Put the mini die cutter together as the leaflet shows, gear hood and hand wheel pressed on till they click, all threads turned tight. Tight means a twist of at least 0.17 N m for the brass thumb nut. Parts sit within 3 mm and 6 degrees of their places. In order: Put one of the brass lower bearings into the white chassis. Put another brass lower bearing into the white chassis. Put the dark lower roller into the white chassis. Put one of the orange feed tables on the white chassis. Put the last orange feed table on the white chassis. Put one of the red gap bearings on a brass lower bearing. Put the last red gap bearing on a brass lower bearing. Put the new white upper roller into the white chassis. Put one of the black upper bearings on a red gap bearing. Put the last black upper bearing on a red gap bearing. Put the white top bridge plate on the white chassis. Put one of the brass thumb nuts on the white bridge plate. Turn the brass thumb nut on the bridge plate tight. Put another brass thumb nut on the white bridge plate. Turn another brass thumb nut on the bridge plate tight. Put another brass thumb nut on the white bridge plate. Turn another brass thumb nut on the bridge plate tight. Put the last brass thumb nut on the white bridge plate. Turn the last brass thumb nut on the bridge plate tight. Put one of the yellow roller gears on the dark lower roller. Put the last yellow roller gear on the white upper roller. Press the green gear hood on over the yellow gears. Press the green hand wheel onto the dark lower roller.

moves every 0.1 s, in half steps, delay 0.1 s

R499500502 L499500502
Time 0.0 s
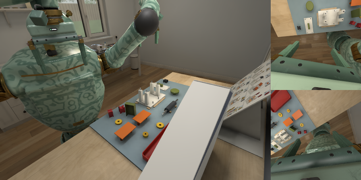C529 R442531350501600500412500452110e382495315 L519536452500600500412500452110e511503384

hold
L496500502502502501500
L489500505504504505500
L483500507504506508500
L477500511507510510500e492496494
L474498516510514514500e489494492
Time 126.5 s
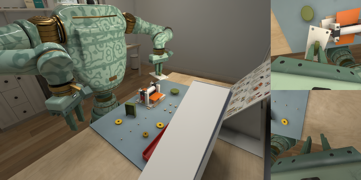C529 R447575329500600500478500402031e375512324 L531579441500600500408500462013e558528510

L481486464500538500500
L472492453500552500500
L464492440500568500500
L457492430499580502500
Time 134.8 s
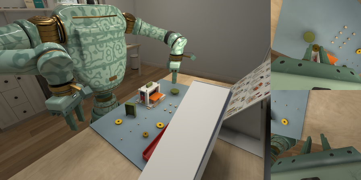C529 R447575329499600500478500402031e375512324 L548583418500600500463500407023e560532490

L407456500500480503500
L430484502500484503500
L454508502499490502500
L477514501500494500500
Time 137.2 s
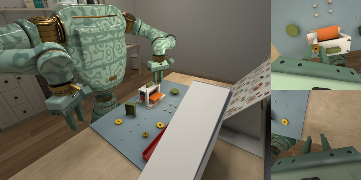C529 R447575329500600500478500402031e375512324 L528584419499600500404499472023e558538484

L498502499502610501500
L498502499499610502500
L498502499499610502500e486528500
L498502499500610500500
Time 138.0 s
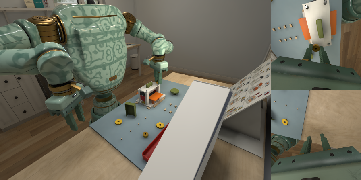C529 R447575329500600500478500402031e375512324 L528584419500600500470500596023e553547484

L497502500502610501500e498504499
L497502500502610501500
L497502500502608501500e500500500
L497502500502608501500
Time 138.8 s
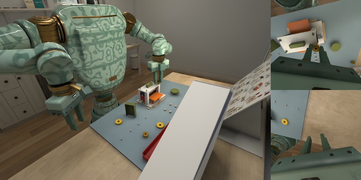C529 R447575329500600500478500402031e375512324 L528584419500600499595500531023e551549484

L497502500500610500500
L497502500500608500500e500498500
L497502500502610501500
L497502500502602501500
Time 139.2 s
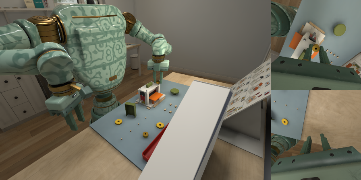C529 R447575329500600500478500402031e375512324 L528584419499600499589500455023e551549484

L497502500500566500500
L497502500500526500500
hold
hold
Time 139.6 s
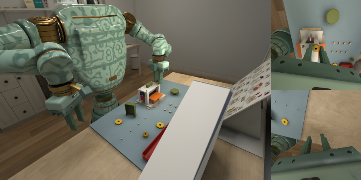C529 R447575329500600500478500402031e375512324 L528584419499600499558500419023e551551484

L498502499500502500510
L498502499500502500509
L498500499500500500500
L499498502
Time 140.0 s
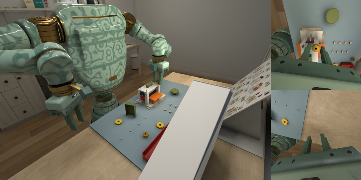C529 R447575329500600500478500402031e375512324 L527584418499600499558500418032e550551484

L499498502500476500500
L500500500500434500500
L500498500500400500500e514480500
L502498501500390500500
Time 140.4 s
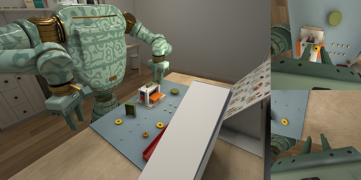C529 R447575329500600500478500402031e375512324 L527584418499600500573500432032e552549484

L499500502500388500500
L500500500498388499500
L500498500498388499500e512480501
L499498502500388500500
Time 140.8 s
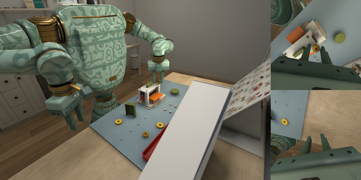C529 R447575329500600500478500402031e375512324 L527584418500600500600500506032e555544484

L499498502500388500500
L502500501500388500500
L500500500498390499500e508484499
L500498500500390500500
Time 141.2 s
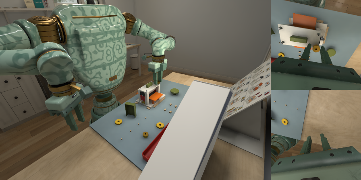C529 R447575329500600500478500402031e375512324 L527584419500600500565500576032e557539484

L499498502500388500500
L500498500500388500500
L499500502500388500500e506486499
L499500502500388500500
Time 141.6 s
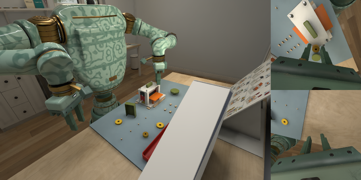C529 R447575329500600500478500402031e375512324 L527584419500600500491499600032e559535483

L500500500500388500500
L500498500500388500500
L500498500500388500500
L499498502500390500500e504488501
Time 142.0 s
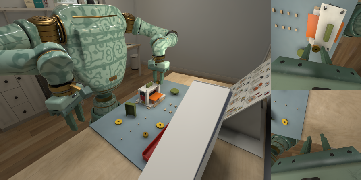C529 R447575329500600500478500402031e375512324 L527584419499600501421499562032e561531483

L499500502500390500500
L499500502500388500500
L500498500500388500500
L500498500500388500500
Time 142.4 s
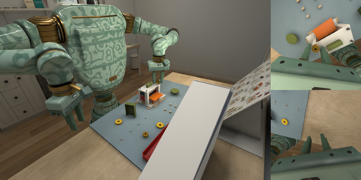C529 R447575329500600500478500402031e375512324 L527584419499600501401499487032e562528483

L500498500498388499500
L500500500498388499500e503490500
L497500500500412500500
L499500502500456500500
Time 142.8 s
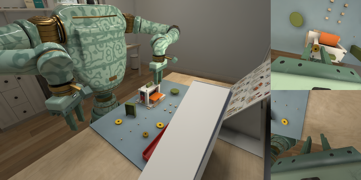C529 R447575329500600500478500402031e375512324 L527584419499600500441499419032e563524482

L500498500
hold
L500498500499500502468
hold
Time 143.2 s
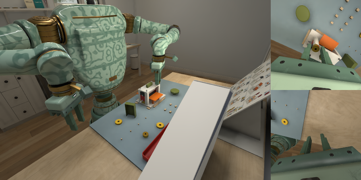C529 R447575329500600500478500402031e375512324 L527584419499600500458499409032e563524482

L499500502
hold
L497500500500508500500
L497500500500544500500
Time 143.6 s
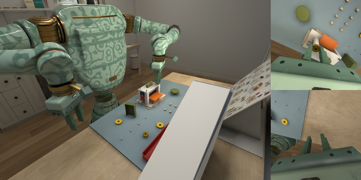C529 R447575329500600500478500402031e375512324 L528584419498600499459499409023e563524483

L497500500500582500500
L497500500500602500500
L497500500500608500500e494520501
L499500502500608500500
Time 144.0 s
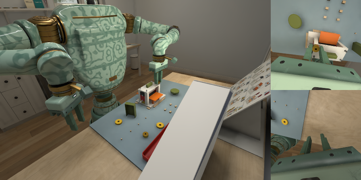C529 R447575329500600500478500402031e375512324 L528584419498600500421499438023e563525483

L499500502500608500500
L499500502501608498500
L499500502500608500500
L499500502500608500500e492522501
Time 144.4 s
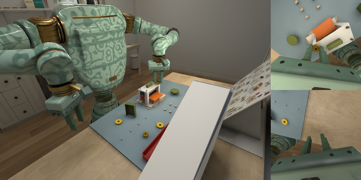C529 R447575329500600500478500402031e375512324 L527584419499600500401499511023e562529483

L499500502500608500500
L500500500500606500500
L500500500500606500500
L500500500500606500500
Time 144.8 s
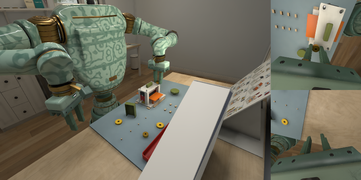C529 R447575329500600500478500402031e375512324 L527584419499600500437499577023e560532483

L500500500500608500500e492522501
L500500500500608500500
L500500500500606500500
L500500500500606500500
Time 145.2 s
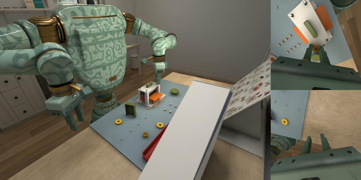C529 R447575329500600500478500402031e375512324 L528584419499600500509500600023e559536484

L500500500500608500500e488524503
L498500499500608500500
L498500499500606500500
L498500499500606500500
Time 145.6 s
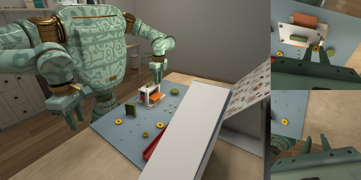C529 R447575329500600500478500402031e375512324 L528584419500600500576500565023e557540484

L498500499500606500500e487524501
L498500499500608500500
L498500499500608500500
L498500499500606500500
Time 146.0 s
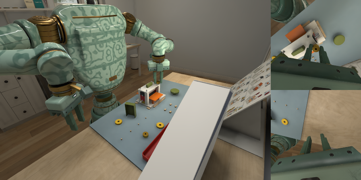C529 R447575329500600500478500402031e375512324 L528584419499600500600501495023e554545485

L498500499500606500500e483528500
L498500499500608500500
L498500499499600502500
L498500499499564502500
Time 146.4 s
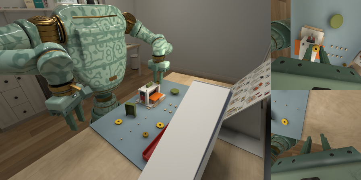C529 R447575329500600500478500402031e375512324 L528584419499600499568500426023e551549484

hold
L497500500500504500500
hold
hold
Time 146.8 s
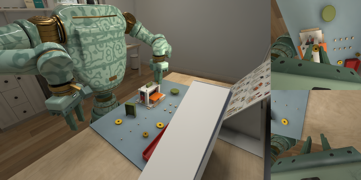C529 R447575329500600500478500402031e375512324 L528584419499600499544500410023e550551484

L497500500500500500510
L497500500500500500509
L498500499
hold
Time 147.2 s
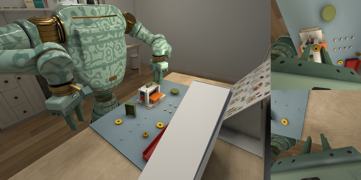C529 R447575329500600500478500402031e375512324 L527584419499600499544500410032e550551484

L500500500500492500500
L499500502500454500500e504494501
L500498500500412500500
L500498500500390500500
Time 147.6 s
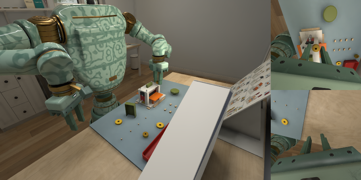C529 R447575329500600500478500402031e375512324 L527584418499600499549500413032e551550484

L502500501500386500500e515476503
L499500502500386500500
L499498502500386500500
L502498501498386499500e512478501
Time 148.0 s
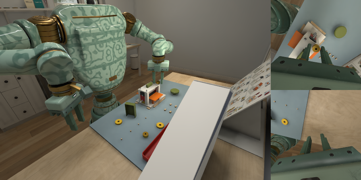C529 R447575329500600500478500402031e375512324 L527584419499600500598501482032e554545484

L500498500498386499500
L500500500500386500500
L500500500500386500500
L500498500500386500500e508484499
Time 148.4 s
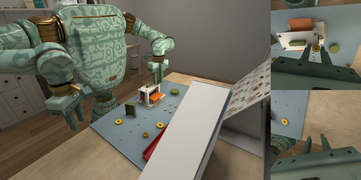C529 R447575329500600500478500402031e375512324 L527584418500600500580500560032e557540484

L499498502500386500500
L499500502500386500500
L502500501500386500500
L500498500500386500500
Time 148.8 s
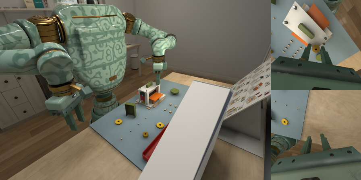C529 R447575329500600500478500402031e375512324 L527584419500600500511500599032e559536484

L499498502500386500500e507486497
L499498502500386500500
L499500502500386500500
L500498500500386500500
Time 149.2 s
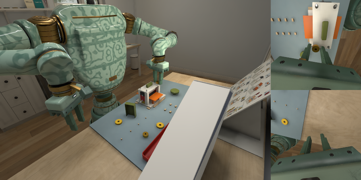C529 R447575329500600500478500402031e375512324 L527584419499600501434499576032e560533483

L500500500500386500500
L500498500500386500500e503488500
L499498502500386500500
L499500502500386500500
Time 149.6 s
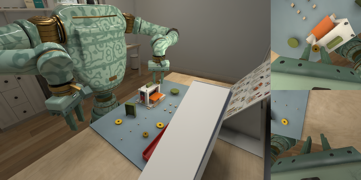C529 R447575329500600500478500402031e375512324 L528584419499600501400499503032e561529483

L500500500500386500500
L500498500500386500500
L500498500500386500500
L497500500500386500500e504490501
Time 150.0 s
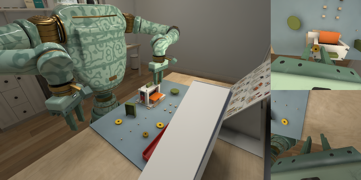C529 R447575329500600500478500402031e375512324 L528584419498600500430499429032e562525482

L498498499498394499500
L499500502500432500500
hold
L500500500500496500500
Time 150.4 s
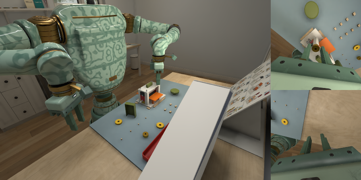C529 R447575329500600500478500402031e375512324 L527584419499600500492500400032e563523482

L500498500
L500498500500500500468
hold
hold
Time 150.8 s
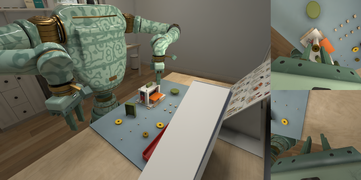C529 R447575329500600500478500402031e375512324 L527584419498600500494500400023e563522482

hold
L500500500500524500500
L500500500500568500500
L500500500500602500500
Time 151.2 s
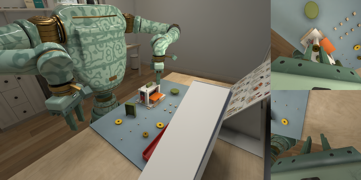C529 R447575329500600500478500402031e375512324 L527584419498600500488500401023e563523482

L500500500500612500500
L500500500500614500500e495522504
L498500499500614500500
L498500499500614500500
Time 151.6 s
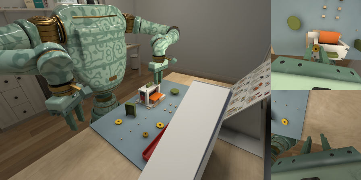C529 R447575329500600500478500402031e375512324 L527584419499600500416499445023e562526483

L498500499500614500500
L500500500500614500500
L499500502500614500500e493520503
L499500502500614500500
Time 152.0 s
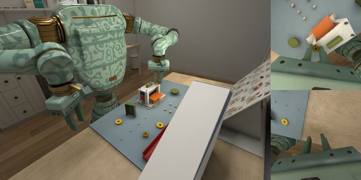C529 R447575329500600500478500402031e375512324 L528584419499600500403499524023e562529483

L498500499502614501500
L498500499502614501500
L498500499500614500500e490522503
L497500500500614500500
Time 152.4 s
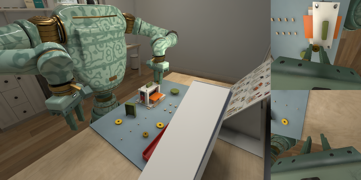C529 R447575329500600500478500402031e375512324 L528584419500600501451499587023e560532483

L497500500500614500500
L497500500500614500500
L497500500500614500500e490524503
L497500500500614500500
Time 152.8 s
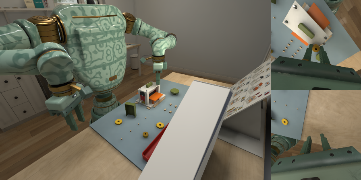C529 R447575329500600500478500402031e375512324 L528584419500600500531500595023e559536484

L497500500500614500500
L497500500500614500500e487524501
L497500500502614501500
L497500500500614500500
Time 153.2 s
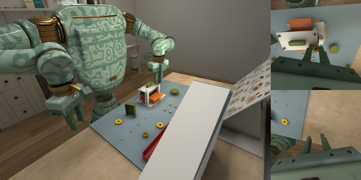C529 R447575329500600500478500402031e375512324 L528584419500600499591501542023e556541485

L497500500500614500500e486524500
L497500500500614500500
L497500500500614500500
L497500500500614500500e482526497
